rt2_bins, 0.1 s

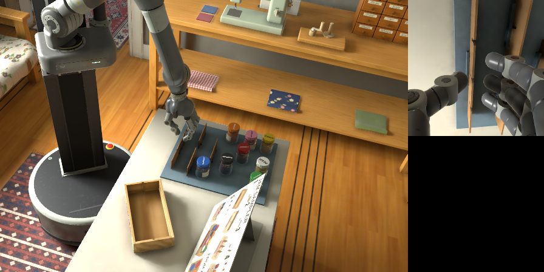R 404 378 873, 8 11 -99, 59 80 14, 20, tips 0 -23 176, 30 21 178, 0 21 178, -30 20 178. Base. Camera 1603 -92 2087, -65 31 -69, 35 93 8

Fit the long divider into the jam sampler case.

0 128 128 119 128 128 128 222 128 128 128 128 128 128 128 128 128 128 128 128 128 128 128
